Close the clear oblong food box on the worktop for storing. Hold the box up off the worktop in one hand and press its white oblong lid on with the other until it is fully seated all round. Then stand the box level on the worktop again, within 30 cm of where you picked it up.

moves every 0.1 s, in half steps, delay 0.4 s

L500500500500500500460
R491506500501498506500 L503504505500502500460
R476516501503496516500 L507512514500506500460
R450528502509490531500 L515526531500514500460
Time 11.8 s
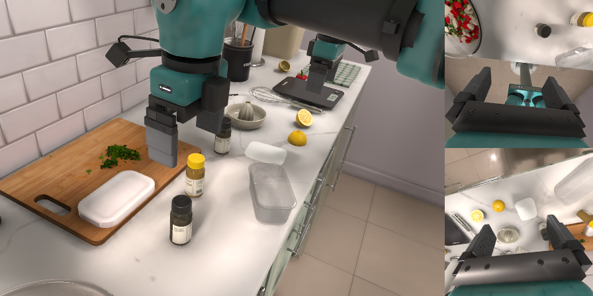C533 R573581455500600501448500415094 L497565349500600500552500586094

R421538503515484548500 L525540546502522499465
R406542499516480559500 L530548557501526497500
R402536495517480565500 L533550557501528497500
R404526491517482567500 L534554559502528499500
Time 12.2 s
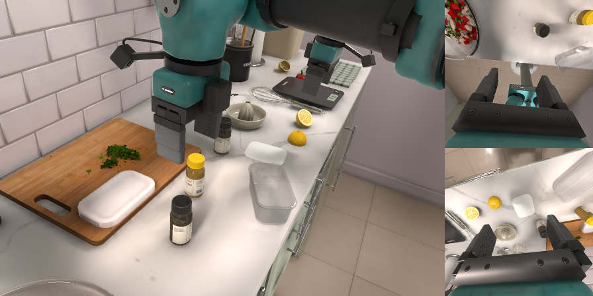C533 R570584455492600502450498414094 L498567351500600500554500584066

R413514487519482566500 L535554557502528499500
R424506486519484566500 L536552556501526497500
R434498483519486566500 L535552554501526497500
R447492484518490565500 L536550551502526499500
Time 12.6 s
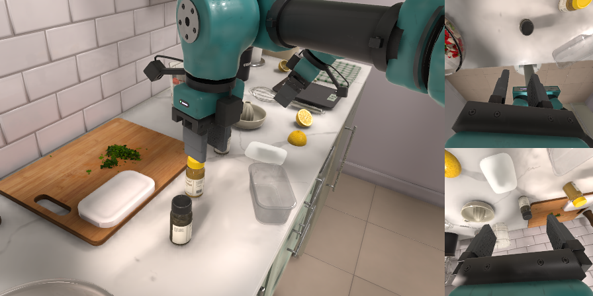C533 R547592454444583510468490406094 L506579365501600501572499570036

R463484483518492565500 L536550551502526499500
R474482484520494564500 L535550549501526497500
R488480486519498566500 L536552551501526497500
R503478487518502565500 L537550549501526497500
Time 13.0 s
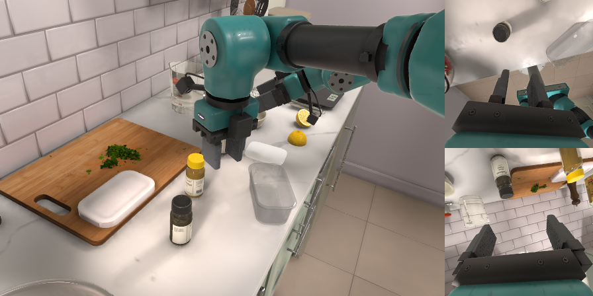C533 R533592451412546512483492402094 L513591377502600501584498554036

R519478488518504565500 L539552548501526497500
R532482489517506565500 L537552549504526498500
R547486492514510564500 L536552547502524499500
R560492495513514563500 L538552546501524497500
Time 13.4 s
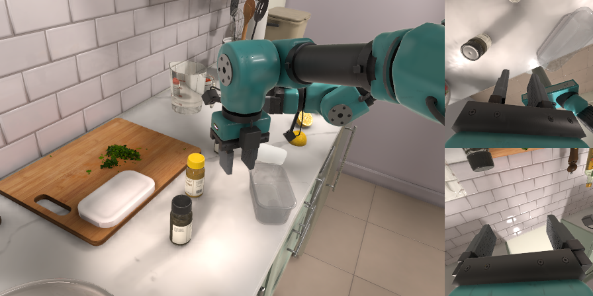C533 R530588448401499513487499401094 L521602388504600500593496536036

R564500498512514556500 L534548541501522497500
R561506497509512549500 L526542534502518499500
R547506499504510536500 L518528522502512499500
R531506500503506523500 L509520513
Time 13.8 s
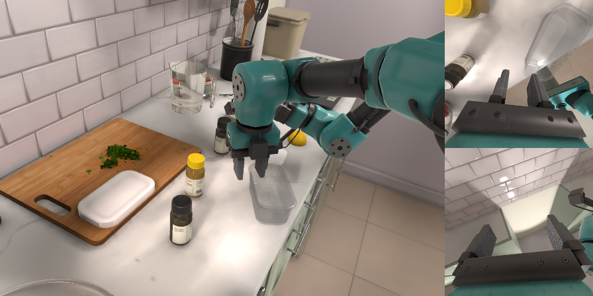C533 R539585446413453517480502402094 L530613398506600500598494518036

R517504498502504513500 L503510505500502500500
R506500499 L501502502500502500500
L500500500
hold
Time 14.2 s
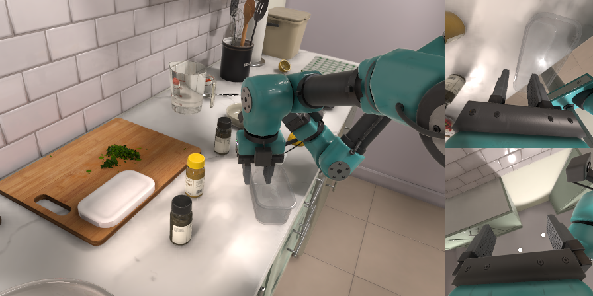C533 R549586446430432520473500404094 L534620403507600500599493508036

hold
L500502500
L497514499
L496528500
L498538501
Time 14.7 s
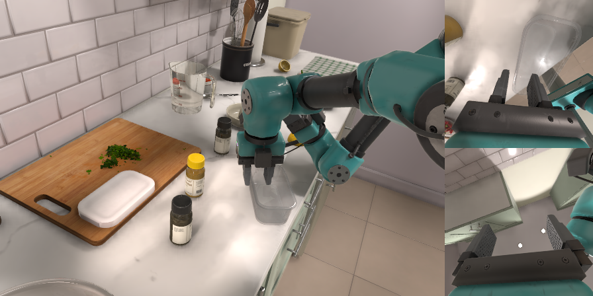C533 R550586446432429520471500404094 L534621404507600500599493507036

L500538500
L499530498
L498518501
L500508500
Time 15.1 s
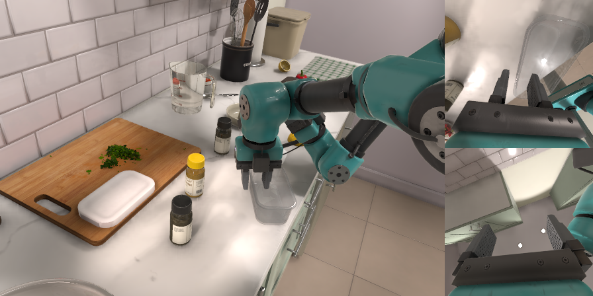C533 R550586446432429520471500404094 L533626404507600500599493507036

L500502500500498500500
L500500500
L500500500500500500494
hold
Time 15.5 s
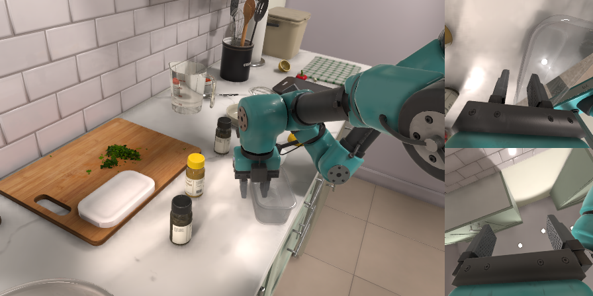C533 R550586446432429520471500404094 L533630404507600500599493507036

hold
L500500500500500500494
hold
L500500500500500500494
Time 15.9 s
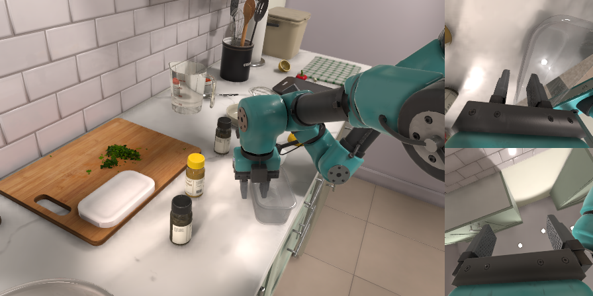C533 R550586446432429520471500404094 L533631404507600500599493508030

hold
L500500500500500500494
hold
L500500500500500500496
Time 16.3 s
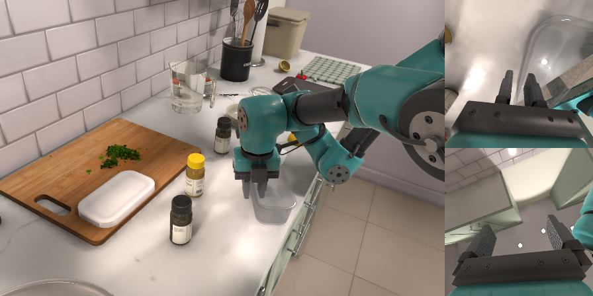C533 R550586446432429520471500404094 L533631404507600500599493508018

hold
L500500500500500500497
hold
hold
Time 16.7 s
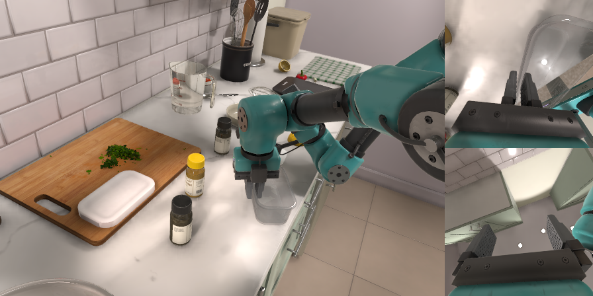C533 R550586446432429520471500404094 L533630404507600500599493508008

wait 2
L499482498
L494462492500498500500
L475440468501488502500
L457426439499478503500
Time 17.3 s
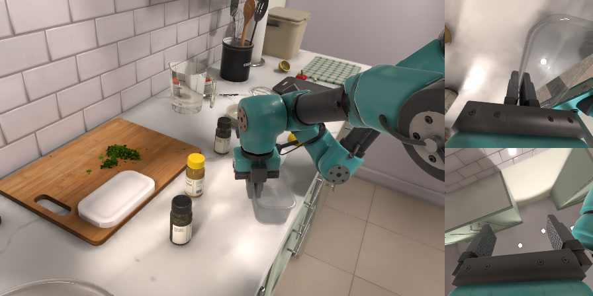C533 R550586446432429520471500404094 L533630404507600500599493508007

L448414425498468501500
L448406430498460501500
L453394441499452503500
R497500499 L464386458499446503500
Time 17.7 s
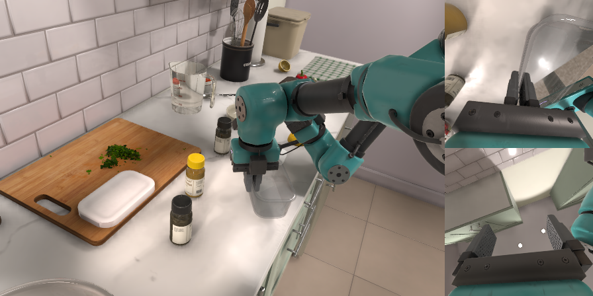C533 R550586445432429520472500404094 L528619397506600501598494517007

R488500493 L481378489498440501500
R473500482 L502376517500436500500
R453500463 L528386548502438499500
R434500448 L549406567502442499500
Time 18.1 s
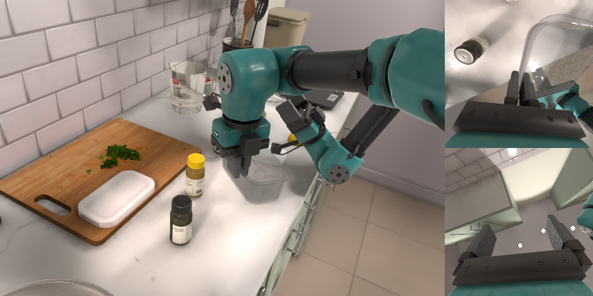C533 R550586445432429520471500404094 L518596384504600502587496550007

R428500440 L566432579501450497500
R433502437 L574454582501458497500
R446502444 L568482569502468499500
R458500456 L555502553502478499500
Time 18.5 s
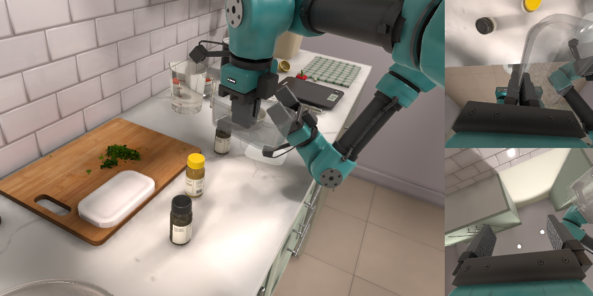C533 R540586438432429520471500404094 L523572392503600505555495583007

R472500469 L534514532502488499500
R484500481 L518518518500494500500
R494500492
L501504502
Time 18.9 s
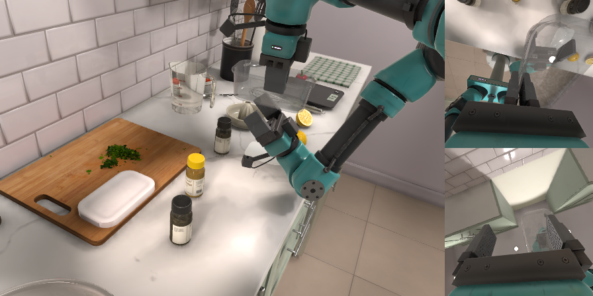C533 R529586427432429520471500404094 L536566406502600506534494594007

hold
hold
hold
L498516496500500500497
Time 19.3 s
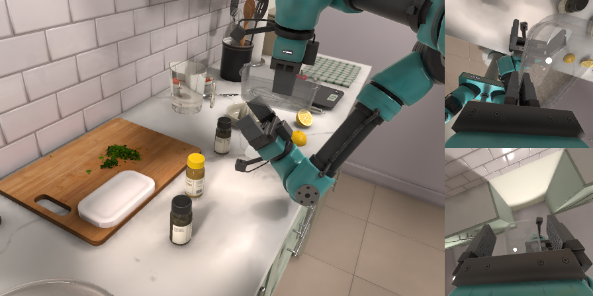C533 R526586424432429521471500404094 L539569409502600506530494595007

L496532495
L496540497
R500500500500500500496 L499540498497500499500
L499534498
L500522500500500500500
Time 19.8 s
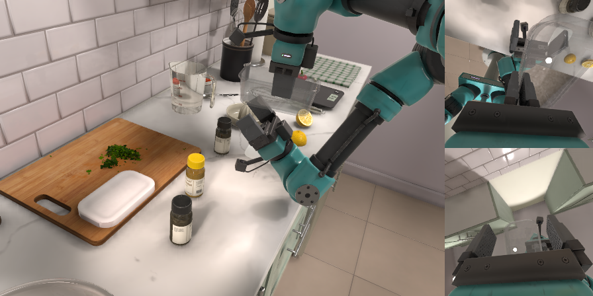C533 R526586424432429520471500404094 L539572409502600506530494595007

L500508500
hold
hold
hold
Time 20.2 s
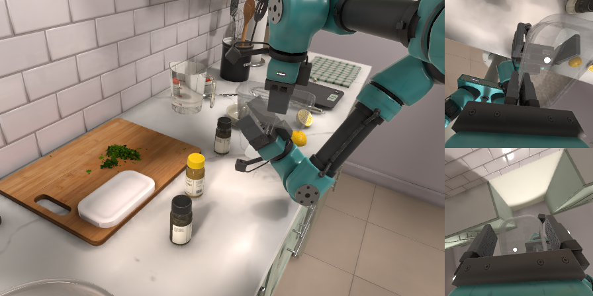C533 R526586424432429520472500404090 L539579408502600505530494595007

hold
R499498498500500500491
hold
R498500501501500497491
hold
R499500503499500498491
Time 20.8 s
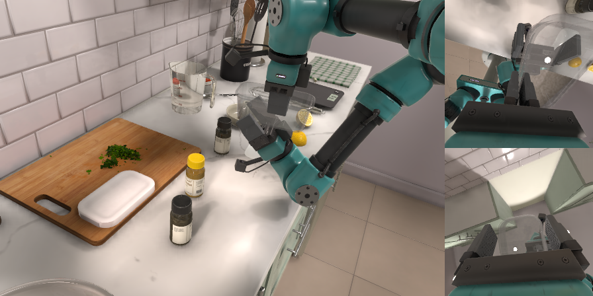C533 R526586424433429520472499404089 L539579408503600505530494595007

hold
hold
hold
L499502498498498501529
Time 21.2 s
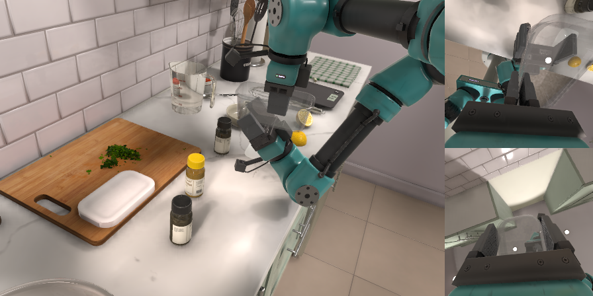C533 R526586424432429520472500404077 L539579408503600506530494595007

hold
R500498500
hold
hold
hold
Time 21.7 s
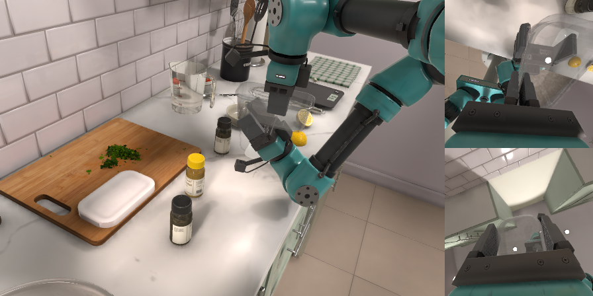C533 R526586424432429520472500404077 L538580408502600505529494595015

hold
hold
L501480502
L499462498
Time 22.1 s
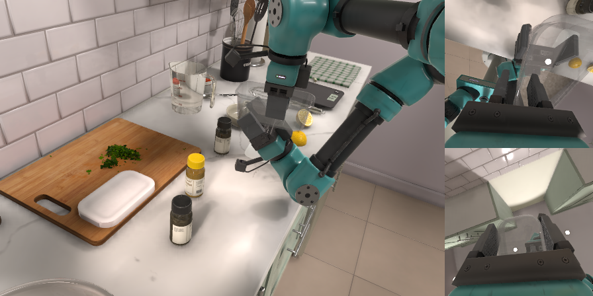C533 R526586424432429520472500404077 L538580408502600505529495595036

L492448484500490500500
L478450464500478500500
R500500500 L455492444499458498500
L432544431499442498500
L415570435499436498500
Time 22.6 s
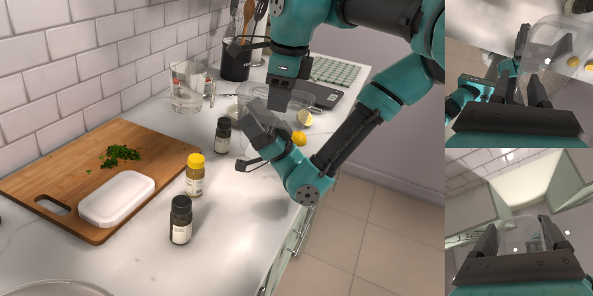C533 R526586424432429520472499404077 L538573407502600505527495596036

L408570449499436498500
L396574469497438499500
L394566488498442501500
L390568503498444501500
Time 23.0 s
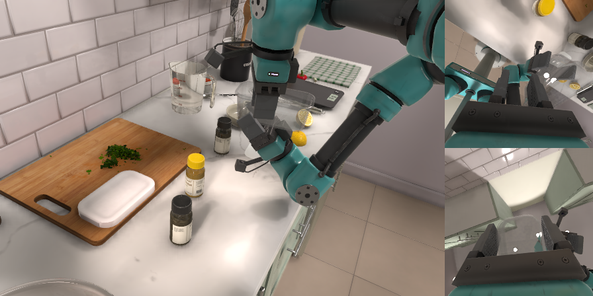C533 R526586424432429520472500404077 L525578394501600505488495599036

L390568512498446501500
L393572522498450501500
L401574529499454503500
L411584533499458503500
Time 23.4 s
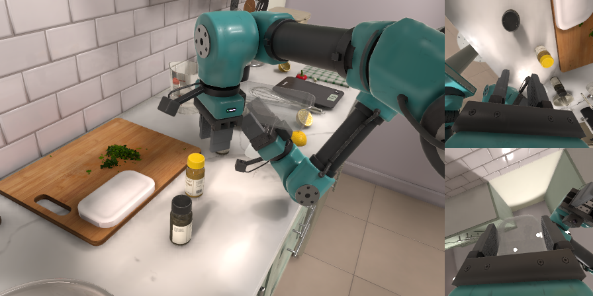C533 R526586424432429520472500404077 L505591390500600504450496587036

L428584531498466501500
L446578526498474501500
L466566521499482503500
L482544513501490502500
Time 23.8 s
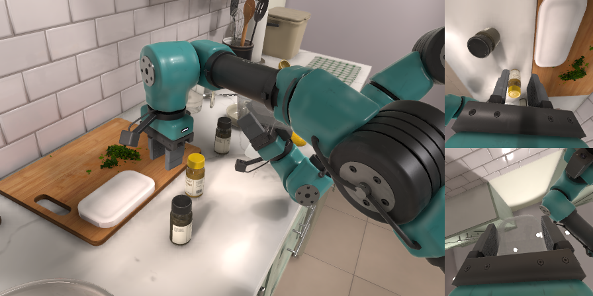C533 R526586424432429520472499404077 L480609395498600503420497560036

L491528509
L495512504
hold
hold
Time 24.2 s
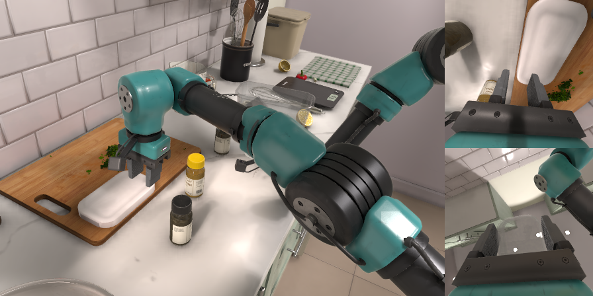C533 R526586424432429520472499404077 L471624400497600502412497547036

hold
hold
L493502486500498500500
L487506473
L484514468
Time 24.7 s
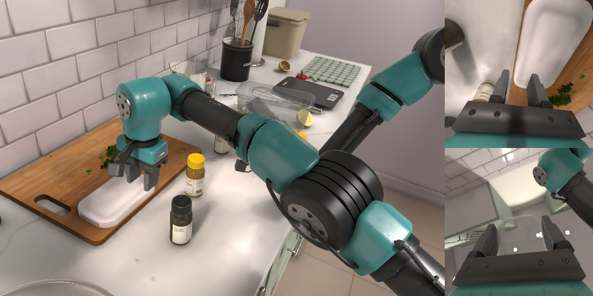C533 R526586424432429520472500404077 L471625400497600502412497547036

L487524473498500501500
L489530478
L494534487
L496526493500498500500
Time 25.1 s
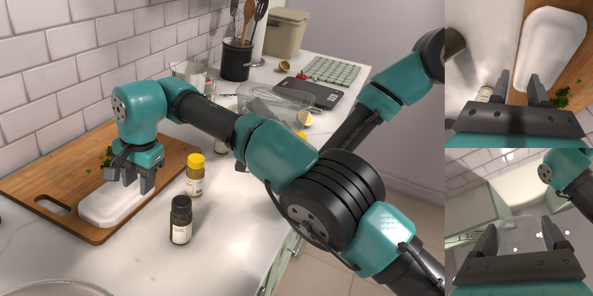C533 R526586424432429520472500404077 L469627396497600502411497546036

L499518498
L500508500
L500504500
L500504500500500500491
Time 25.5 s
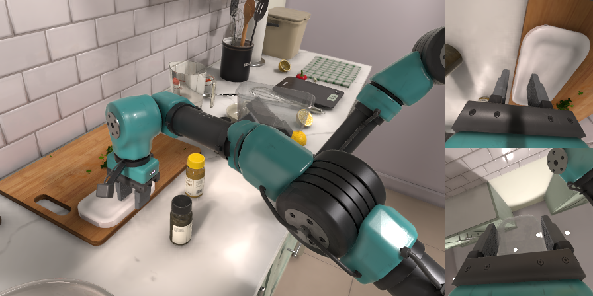C533 R526586424432429520472500404077 L467633393497600501411497546036

hold
L500504500500500500491
L500504500500500500491
L500504500499500498491
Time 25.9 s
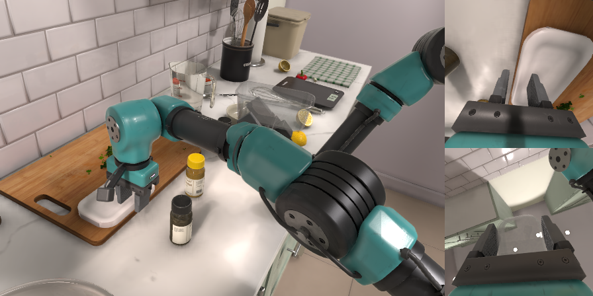C533 R526586424432429520472500404077 L467634393496600501411496545030

hold
L500504500500500500495
hold
L500504500500500500495
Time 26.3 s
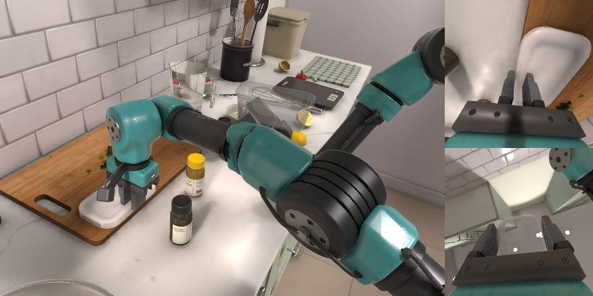C533 R526586424432429520472500404077 L467634393496600501411496545013

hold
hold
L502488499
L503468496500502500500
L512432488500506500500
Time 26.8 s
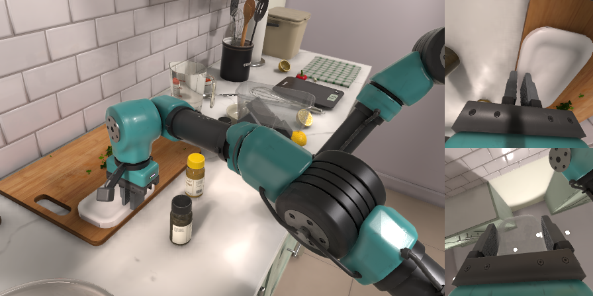C533 R526586424432429520472500404077 L467634393496600501411496545011

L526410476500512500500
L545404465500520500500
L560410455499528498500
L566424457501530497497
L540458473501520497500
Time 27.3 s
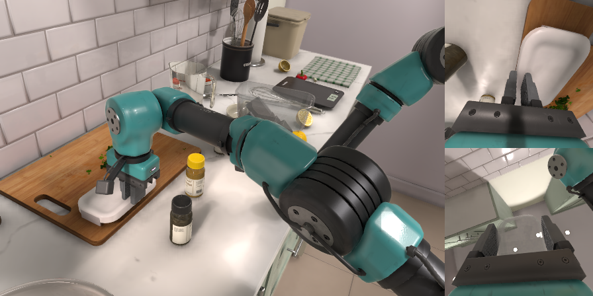C533 R526586424432429520472500404077 L469624391496600502412496548013

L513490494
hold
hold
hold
